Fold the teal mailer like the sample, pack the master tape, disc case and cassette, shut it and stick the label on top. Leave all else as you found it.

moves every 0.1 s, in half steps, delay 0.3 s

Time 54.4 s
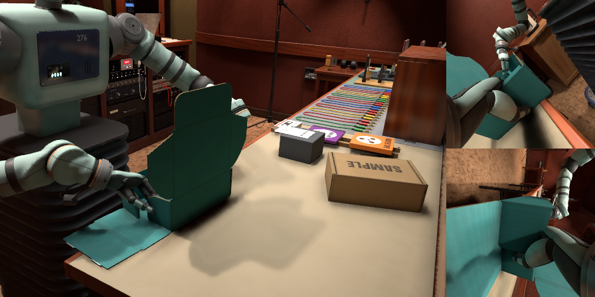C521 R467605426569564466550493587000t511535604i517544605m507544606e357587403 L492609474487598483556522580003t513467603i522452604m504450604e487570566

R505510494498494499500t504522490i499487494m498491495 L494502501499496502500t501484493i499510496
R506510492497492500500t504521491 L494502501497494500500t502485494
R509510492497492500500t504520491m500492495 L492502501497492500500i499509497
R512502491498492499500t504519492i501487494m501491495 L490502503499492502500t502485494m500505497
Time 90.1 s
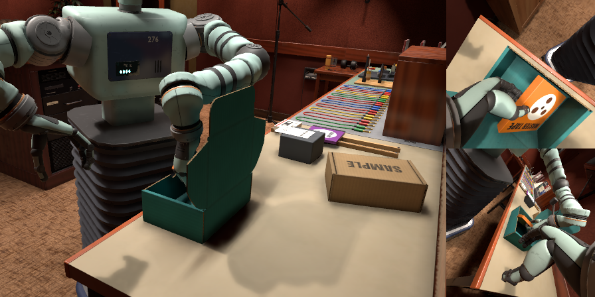C521 R432574405515598491577494564061t512503604i518577605m504576605e347535429 L492589440545564563536423553011t513465604i518441605m503441605e521534485

hold
L502496504
Lt500484493
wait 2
L497502500499500502500t500492497i500504499m500505498
L495510496496500502500t500499500i500500501m500501500
L493518489495500504500t500501500i500499500m500499500
L493524487491500505500t500501500i500499500m500499500
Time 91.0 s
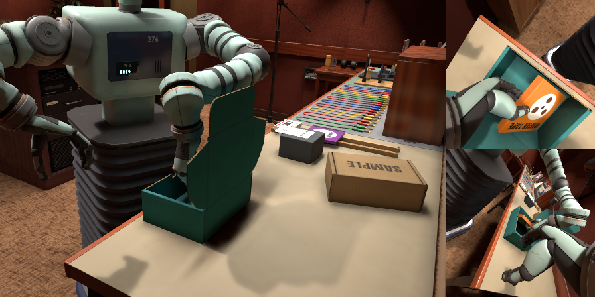C521 R432574405515598491577494564061t512503604i518577605m504576605e347535429 L492589440545564563536423553011t513466604i518441605m503441605e521534485

L493528489487500507500t500502500i500498500m500498500
L495532494485500509500t500503500i500497500m500498500
L498534496483500512500t500514500i500491500m500492499
L498536499479502514500t500521500i500483499m500486498
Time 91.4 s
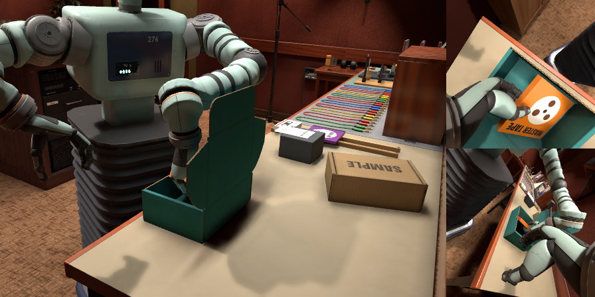C521 R432574405515598491577494564061t512503604i518577605m504576605e347535429 L490594437542569559538427557016t513467604i518439605m503439606e520539486

L500536503478502516500t500519500i500482499m501485498e527548531
L502532504478500516500i500486499m500493500
L499520502478500516500i500496500
L497510498477500517500i500499500m500502501
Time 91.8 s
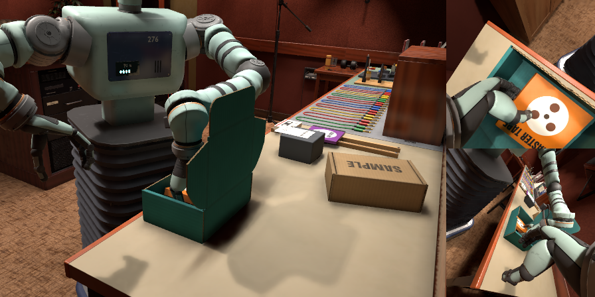C521 R432574405515598491577494564061t512503604i518577605m504576605e347535429 L489603436536580549545439566043t513483605i518425605m503428605e525548491

L496508495477500517500m500502500
L498506493478500516500t500501500m500503500
L496500495483500512500m500504500
L497488498489500507500m500505500
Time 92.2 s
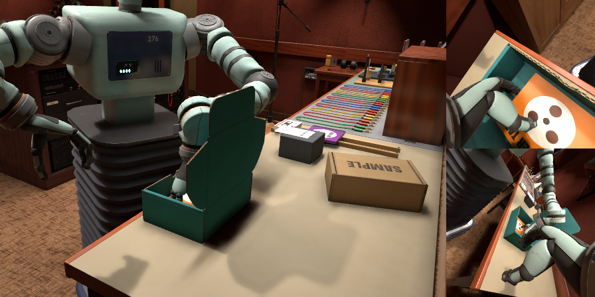C521 R432574405515598491577494564061t512503604i518577605m504576605e347535429 L489606435526590536551456574054t513490604i518424606m503424605e530553497

L499466502496496502500
L499442507503492500500i500503500
L505420514512490494500i500505500
L510404520519492489500i500506500
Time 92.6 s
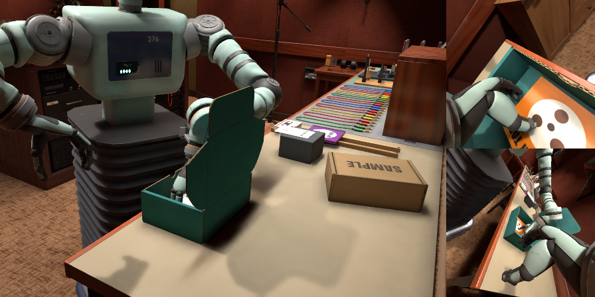C521 R432574405515598491577494564061t512503604i518577605m504576605e347535429 L488606432517596523554471579054t513491604i518420605m503429605e534556501

R500496503 L512408524521496489500i500505500
L513424523521498489500i500505500
L508454516513500493500
hold
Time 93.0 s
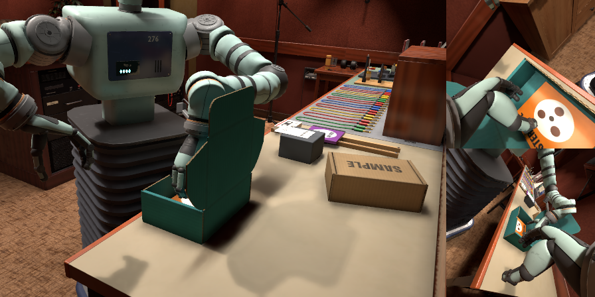C521 R432574405515598491577494564061t512503604i518577605m504576605e347535429 L489588436521592533547461579050t513491604i518426605m503430605e537541497

L502496504
hold
L504496508t500497500i500503500m500503500
L519496535497500500500t500492500i500509500m500508500
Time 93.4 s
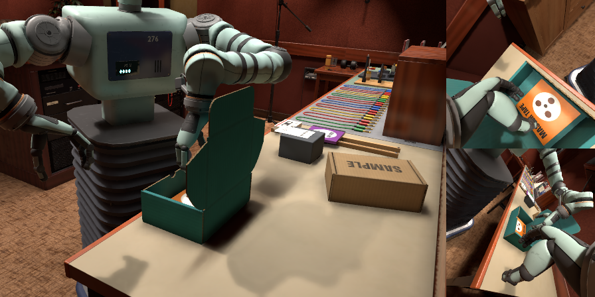C521 R432574405515598491577494564061t512503604i518577605m504576605e347535429 L490581438524588540545453576049t513491604i518430605m503430605e537536495

L536494568494502501500t500498500i500501500m500501500
L551492595492506501500t500493500i500505500m500502500e574512577
L560492612492506501500t500497500i500504500m500504500e578512598
L565492619490506500500t500496500e574506613
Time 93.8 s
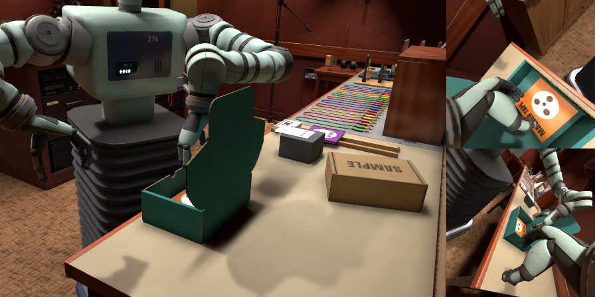C521 R432574404515598491577494564061t512503604i518577605m504576605e347535429 L493580443524589539545454577039t513487604i518435605m503435605e544536501

L565490619490506500500t500497500i500504500m500505500e566500627
L566494617492506501500t500496500m500501500e555498638
L572494613492506501500t501488498i500507499m500503499e543490654
L582498606492506501500t500499500i500501500m500501500e525480664
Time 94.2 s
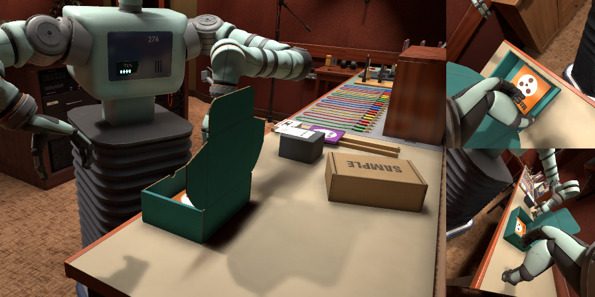C521 R432574405515598491577494564061t512503604i518577605m504576605e347535429 L506579466526592529549461578032t513483605i518439605m503438605e560538526

L592500597493506499500e509466669
L599504591491506498500
L601504588490506500500
L598504589492506501500
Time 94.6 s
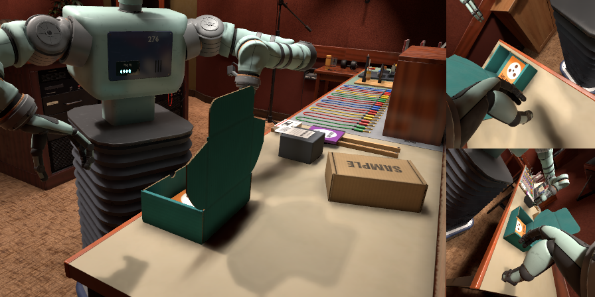C521 R432574405515598491577494564061t512503604i518577605m504576605e347535429 L523579489526594521553468578023t513477604i518443605m503440605e566533562

L594504591492506501500
L585504596490508500500
L580502602491508498500
L577500610491504495500
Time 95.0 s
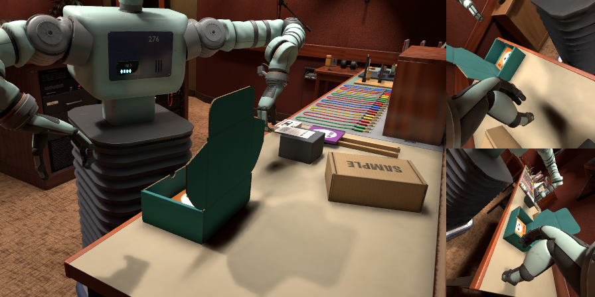C521 R433573405515598491577494564061t512503604i518577605m504576605e347535429 L545580509526596513557474578026t513480604i518441605m503440605e555507591

L566500617491504495500e447470545
L556502624491506498500e454498560
L546506627492506501500e459516559
L540510625494506501500e464532560
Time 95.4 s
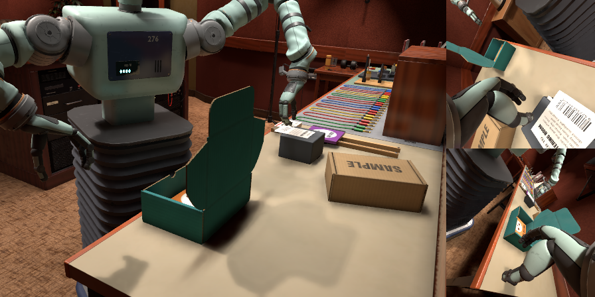C521 R432574405515598491577494564061t512503604i518577605m504576605e348535429 L560582528527596506560479577027t513480604i518441605m503440605e544486593

L538514621494506501500e466546560
L535524615497506500500e474558553
L528536610497506500500e483564542
L522540593e490558530
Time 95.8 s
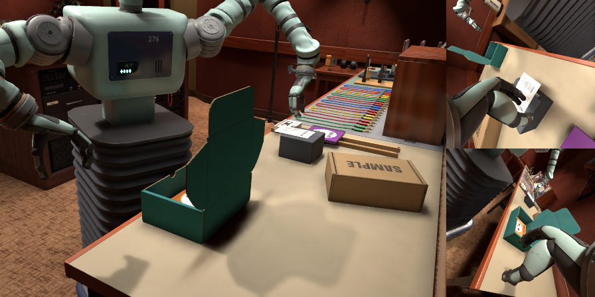C521 R432573405515598491577494564061t512503604i518577605m504576605e348535429 L573583558528596497562484577027t513480604i518441605m503440605e532491610

L517536573500504500500e495550519
L509526550e499536512
L504514528e502520504
L500504513e502508501
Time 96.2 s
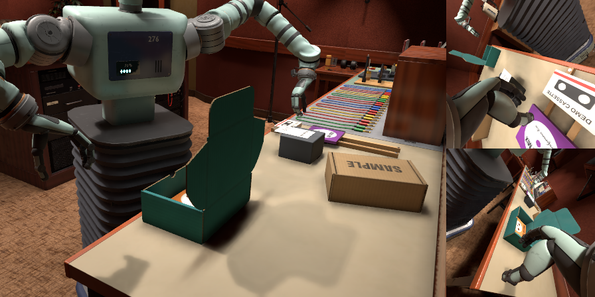C521 R432573405515598491577494564061t512503604i518577605m504576605e348535428 L579591581527596493563487576027t513480604i518441605m503440605e528504617

hold
hold
hold
hold
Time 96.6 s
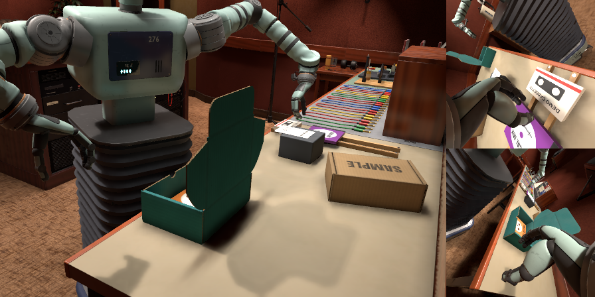C521 R433574405515598491577494564061t512503604i518577605m504576605e348535428 L580594586527596493564487576027t513480604i518441605m503440605e528507618

hold
L497498498
hold
hold
hold
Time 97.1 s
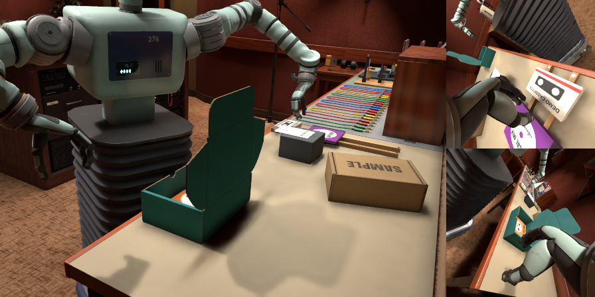C521 R432574405515598491577494564061t512503604i518577605m504576605e348535428 L580594586527596494564487575027t513480604i518441605m503440605e528507618

L504506501523498503500t500497500i500503500m500504500
L513518500545494504500t500495499i500502500m500501500
L515530497552492505500t500498500i500501500m500501500
L514536495549492502500t500497500i500501500m500501500
